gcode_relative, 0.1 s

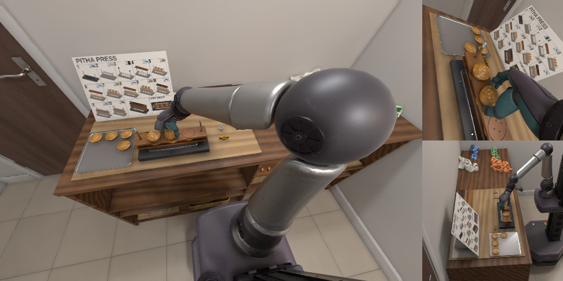R 453 236 110, 0 0 -100, 71 70 0, 51, tips 15 15 125, 23 80 126, 6 81 125, -10 41 61, -21 40 55. Base. Camera 15 141 599, 60 -11 -79, -17 -98 0

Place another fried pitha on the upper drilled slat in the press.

G91 G1 X0.0 Y0.0 Z0.0 A0.0 B0.0 C0.0 S53.5
M100 (thumb) 0.0 -2.2 0.0
M100 (index) 0.0 2.5 0.0
M100 (middle) 0.0 2.5 0.0
